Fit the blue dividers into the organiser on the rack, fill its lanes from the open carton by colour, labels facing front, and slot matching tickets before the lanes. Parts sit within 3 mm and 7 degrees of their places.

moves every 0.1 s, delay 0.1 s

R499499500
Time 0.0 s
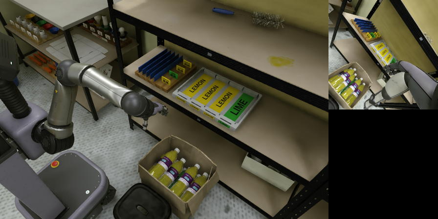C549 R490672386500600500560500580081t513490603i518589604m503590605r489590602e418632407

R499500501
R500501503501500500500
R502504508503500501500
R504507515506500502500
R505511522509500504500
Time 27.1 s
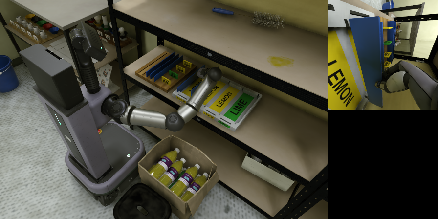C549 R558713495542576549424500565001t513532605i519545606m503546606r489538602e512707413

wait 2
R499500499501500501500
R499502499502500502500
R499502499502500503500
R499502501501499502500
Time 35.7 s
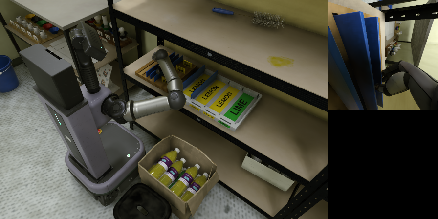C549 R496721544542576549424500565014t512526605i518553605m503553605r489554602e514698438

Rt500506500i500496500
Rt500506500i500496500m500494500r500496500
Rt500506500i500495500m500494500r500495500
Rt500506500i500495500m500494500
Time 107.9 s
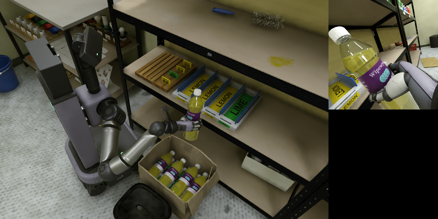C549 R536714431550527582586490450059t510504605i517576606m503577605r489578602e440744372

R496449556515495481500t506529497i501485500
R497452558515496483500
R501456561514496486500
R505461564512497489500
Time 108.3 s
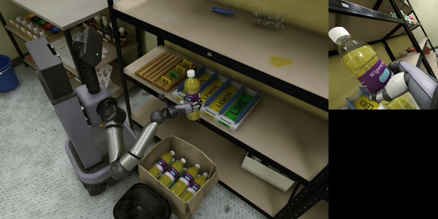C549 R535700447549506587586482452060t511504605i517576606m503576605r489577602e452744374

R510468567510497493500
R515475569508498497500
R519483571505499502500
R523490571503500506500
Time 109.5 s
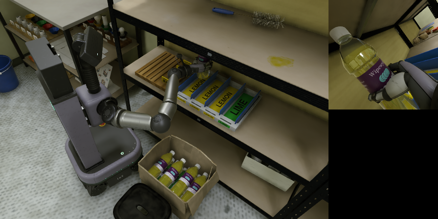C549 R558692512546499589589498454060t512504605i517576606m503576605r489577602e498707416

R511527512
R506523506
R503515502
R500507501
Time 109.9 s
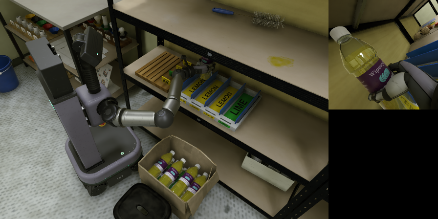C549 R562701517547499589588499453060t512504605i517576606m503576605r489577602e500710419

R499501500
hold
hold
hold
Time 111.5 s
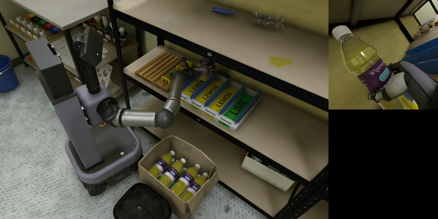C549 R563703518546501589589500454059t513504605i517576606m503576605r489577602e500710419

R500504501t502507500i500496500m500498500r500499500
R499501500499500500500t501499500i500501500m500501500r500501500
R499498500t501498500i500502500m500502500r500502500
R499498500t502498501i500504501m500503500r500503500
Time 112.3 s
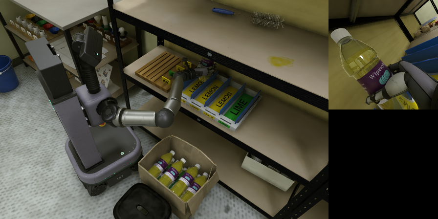C549 R563705518546502589589500454078t513494605i517584606m503586606r488586603e500710420

Rt500496499i501504499
Rt499500500
hold
hold
R499500501
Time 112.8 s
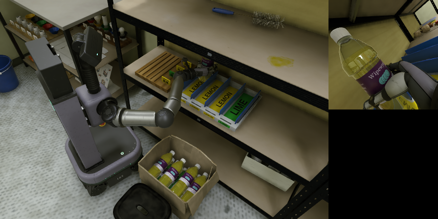C549 R563705518546502589589500454081t513489603i518589604m503590605r489590602e500710420

R499501501
hold
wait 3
R497498496
R494498490
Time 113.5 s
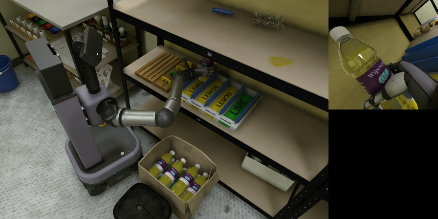C549 R563705518546502589589500454081t513489603i518589604m503590605r489590602e500710420

R489498478
R483499467
R476501455499499501500
R471503446499498503500
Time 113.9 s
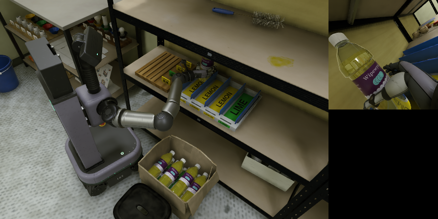C549 R559705511546503589589500454081t513489603i518589604m503590605r489590602e497712410

R468505439498497504500
R466507436498497505500
R466508435497497505500
R465510435496497505500
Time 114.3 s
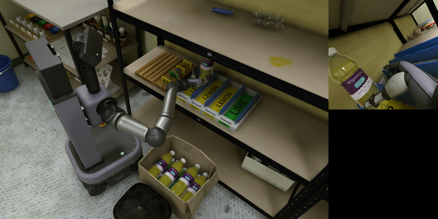C549 R551707494544506590590502456081t513489603i518589604m503590605r489590602e489719396

R466512435495496506500
R468515435495496508500e441550464
R470520436494496510500e438546471
R473525436492496511500
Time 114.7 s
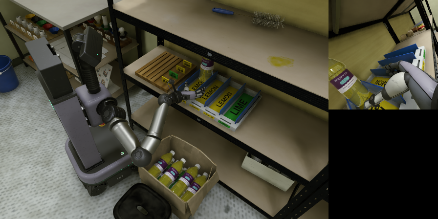C549 R539711470540514591591508459081t513489603i518589604m503590605r489590602e467738379

R476530438490496513500
R478535441488495515500
R481540444486495517500
R483544447485494518500
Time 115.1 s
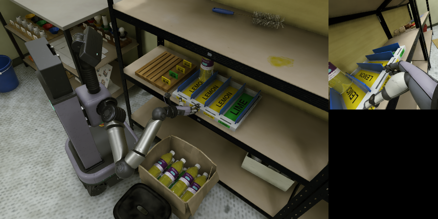C549 R531722450533529590591517461081t513489603i518589604m503590605r489590602e449748374

R485546451484494519500
R486547455483495520500
R487547459482495519500
R487547463481495519500
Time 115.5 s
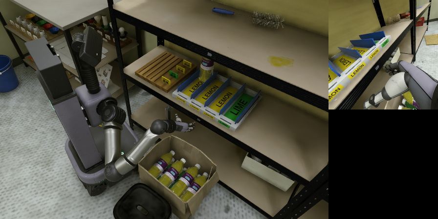C549 R527735436522547586589528463081t513489603i518589604m503590605r489590602e441750374

R488546466481495519500
R488545469481496519500
R488544472481496518500
R488544474480496518500
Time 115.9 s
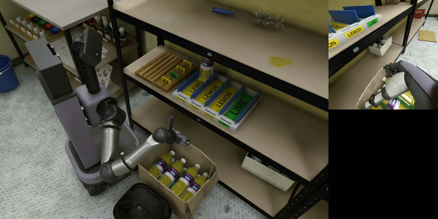C549 R522751424505566575584538460081t513489603i518589604m503590605r489590602e437747373

R488544475480496517500
R488544476480496517500
R488544477480496517500
R488543478481496517500
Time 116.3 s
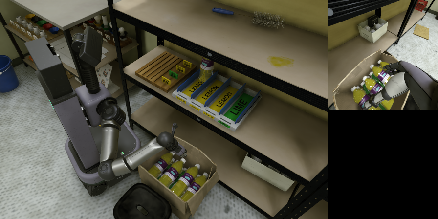C549 R517768414486581557577545454081t513489603i518589604m503590605r489590602e437741371

R490537481483497515500
R492530484486498512500
R495518490491498507500
hold
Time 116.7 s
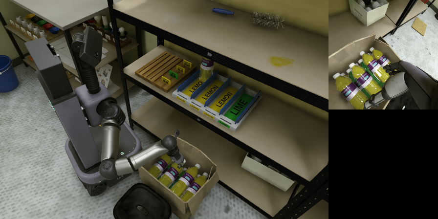C549 R513780407470586541571549448081t513489603i518589604m503590605r489590602e440738371

hold
hold
R500500501
hold
R499505503498501499500t500505501i500494501m500495499r501495500
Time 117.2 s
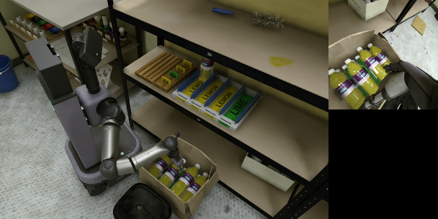C549 R513781406469587539570549448081t513489603i518589604m503590605r489590602e440737371

R498514505496502497500m500495499
R496528509492503495500t500505501m500495500
R495542513488505492500r500498500
R493553516485506490500
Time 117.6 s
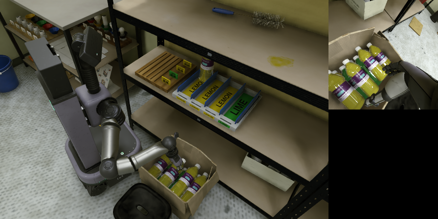C549 R512787407472590534570543444077t513494604i518583605m503584605r490585603e440737371

R493559518483506489500
R492561518483505488500
R492562517483504488500
R491561514485502487500
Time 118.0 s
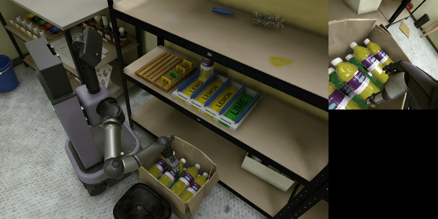C549 R510809413487598516570521432076t513495604i518583605m503584605r490584603e448736372

R491560509486499486500
R492554504489496487500
R493544500491494489500
R495531498494494492500
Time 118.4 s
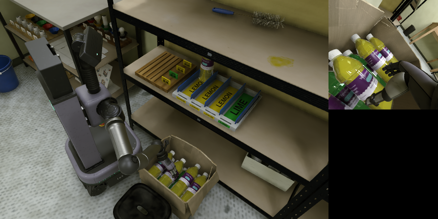C549 R508825415499600503573503432076t513495604i518583605m503584605r490584603e460736375

R497517498
hold
hold
hold
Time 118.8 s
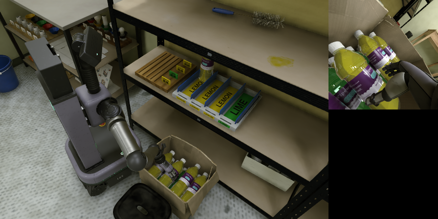C549 R508832414504600499576496435076t513495604i518583605m503584605r490584603e469736379

hold
hold
hold
R501499500
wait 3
R500511500
R500521499
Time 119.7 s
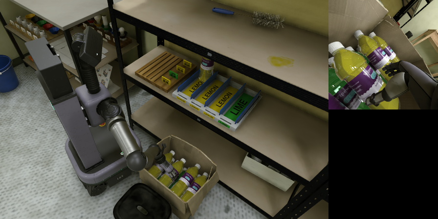C549 R508832414504600500576497435076t513495604i518583605m503584605r490584603e470736380

R501528499501499500500
R501528499502500501500
R502525499504500504500
R502521500506500507500t500505500i500495500m500496500r500497500
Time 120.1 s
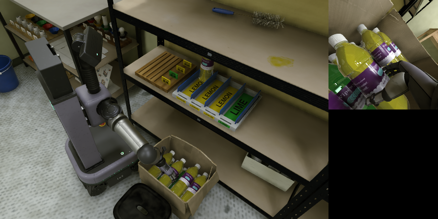C549 R508841414503600502576499435076t513495604i518583605m503584605r490584603e484734389

R501515499506500507500t500512500i500489500m500489500r500489500
Rt500508501i500495501m500498500r500493500
Rt500518501i500491501m500496500r500495500
R499502500t501531499i499485501m500494500
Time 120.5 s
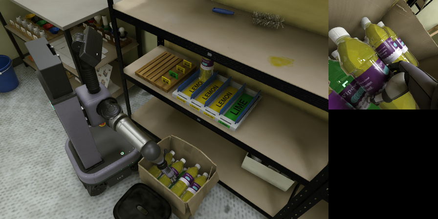C549 R508845414497600507576506435066t513500605i518578606m503579605r490579602e485734391

R499501500t501533497i499482500m500492500
Rt501532496i499481499m500491499r500495500
Rm500491499
R500498500r500495500
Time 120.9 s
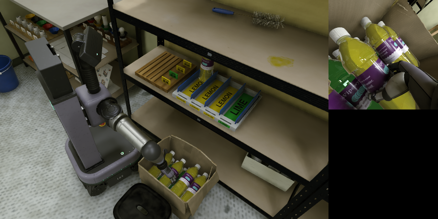C549 R508845414497600507576507435060t513504605i517577606m503578605r490578602e485734391

R500489500r500494500
R500479500
R500469501
R500464502
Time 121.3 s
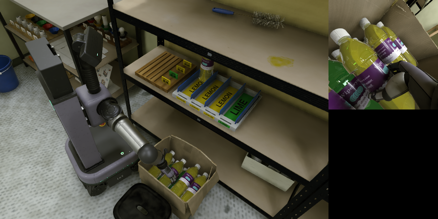C549 R508841413497600507576507435059t513505605i517576605m503577605r490577602e477735384

R500460501
R502459499
R507461495497500497500
R513465490495500494500
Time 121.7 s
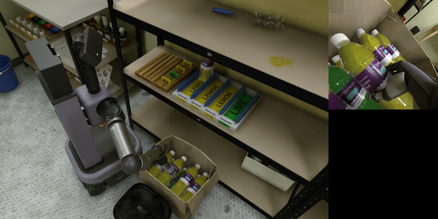C549 R509829413497600507576506435059t513505605i517576605m503577605r490577602e460737375

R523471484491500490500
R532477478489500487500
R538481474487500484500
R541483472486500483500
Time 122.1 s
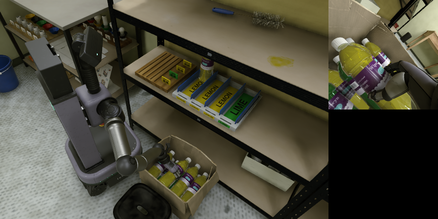C549 R518822407509600496576491436059t511504605i517575606m503576605r490577602e458737374

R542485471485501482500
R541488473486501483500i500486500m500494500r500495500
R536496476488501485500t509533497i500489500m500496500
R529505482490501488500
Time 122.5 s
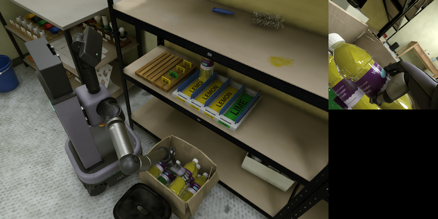C549 R529818398525595483572470438060t508502604i518574606m503576605r490577602e461736376

R517510489i499485499m500494499
R509514494t501523498i500488500m500495500r500497500
R503511497498500498500t501508500i500496500m500498500r500499500
R501508498t502499500i500501500m500501500r500501500
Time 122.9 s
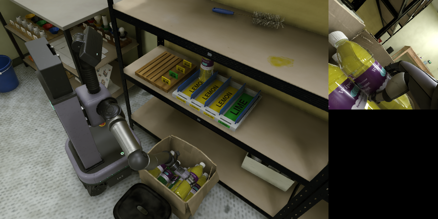C549 R536821395533591476569460440060t511503605i518575606m503576605r490576602e471735380

R500506498500501500500t502498500i500503500m500503500r500502500
Rt501498500i500504500m500504500r500503500
Rt501498500i500504500m500504500r500504500
Rt500493500i500508500m500508500r500507500
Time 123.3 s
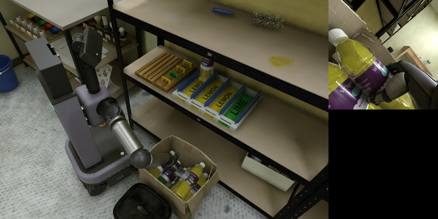C549 R536823394533591476569459440069t513499604i518579606m503580605r490580602e474735382

Rr500508500
R500499500r500505500
hold
R500499500503499504500
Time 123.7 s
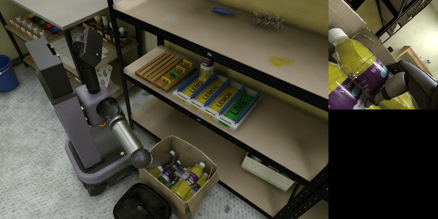C549 R536823394533591476569459440081t513492604i518586605m503587605r490587602e474735382

R501500499507499510500
R501500499510498515500i500501500
R502500498512498517500
R502500498513498517500
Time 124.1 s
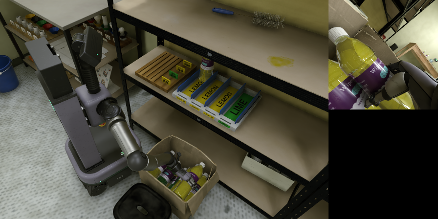C549 R536824394521597485574474438081t513492604i518587605m503587605r490587602e468736378

R502500498514498517500
R502500499514498517500
R502500499514498517500
R502500500514499518500
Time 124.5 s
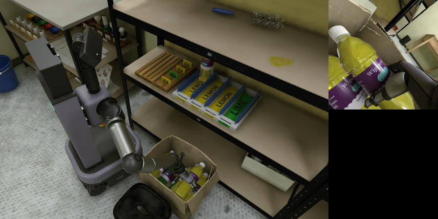C549 R536824394502600500578499437081t513492604i518587605m503587605r490587602e464736377

R502500500514499517500t500502500i500499500m500499500r500498500
R502500500511500514500t500512500i500491500m500490500r500490500
R501501500507500508500t500513501i500493501m500488500r500488500
Rt500507500i500503499m500489500r500490500
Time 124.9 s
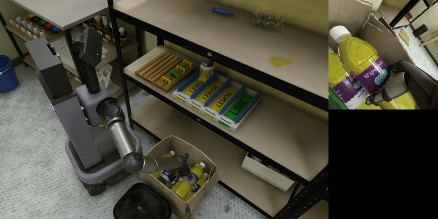C549 R536825394486598513577519439068t513500604i518580606m503579605r490580602e466735377

Rt500506501i500501501m500503500r500499500
Rt500520501i499492502m501500500
Rt501532499i499482503m500496500
Rt501531498m500494500r500495501
